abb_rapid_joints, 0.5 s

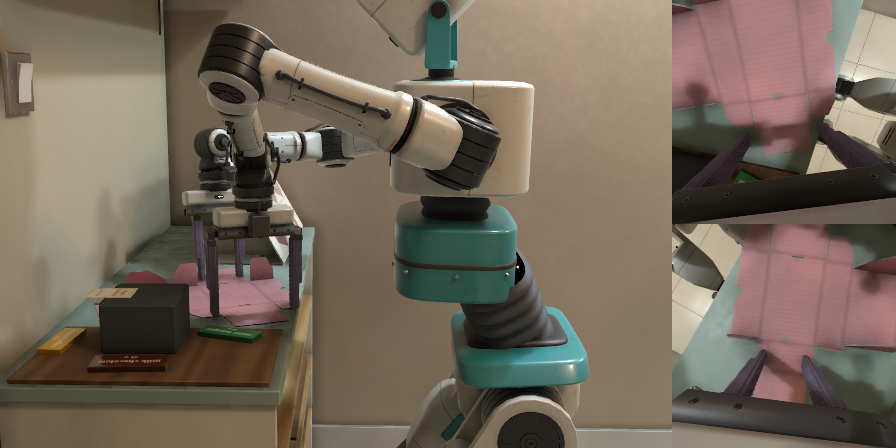R joints 74 41 -74 89 -93 92 -70, 489 -187 15, -8 15 -99, 89 45 0, 65. L joints 113 14 -120 109 -74 63 23, 370 42 24, -1 3 -100, -89 -46 0, 128. Torso joints 288. Base. Camera 104 1290 412, 10 -98 -19, -99 -10 1
T_ROB_R: MoveAbsJ [73.7,40.8,-74.2,89.3,-93.1,91.5,-70.2], vmax, fine, tool0;
T_ROB_R: g_MoveTo 64.7;
T_ROB_L: MoveAbsJ [112.5,13.6,-119.6,109.0,-74.1,63.4,22.6], vmax, fine, tool0;
T_ROB_L: g_MoveTo 127.9;
Set_torso [288.3];
Set_base [0.0,0.0,0.0];

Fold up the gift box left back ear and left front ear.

T_ROB_R: MoveAbsJ [72.8,40.5,-74.6,88.4,-93.5,90.4,-70.9], vmax, fine, tool0;
T_ROB_R: g_MoveTo 63.6;
T_ROB_L: MoveAbsJ [110.7,13.1,-120.8,108.4,-75.9,62.1,22.9], vmax, fine, tool0;
T_ROB_L: g_MoveTo 128.0;
